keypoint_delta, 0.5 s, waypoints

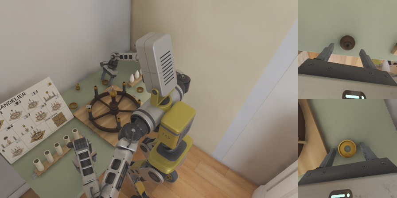R -234 1128 1183, -36 88 -32, -67 -1 74, 76. L -236 1090 498, 0 100 0, 68 0 74, 80. Base. Camera 1147, 6 74 67, 100 -8 0

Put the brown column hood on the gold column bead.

R500500500 L499542501500500500500499500 B500500500
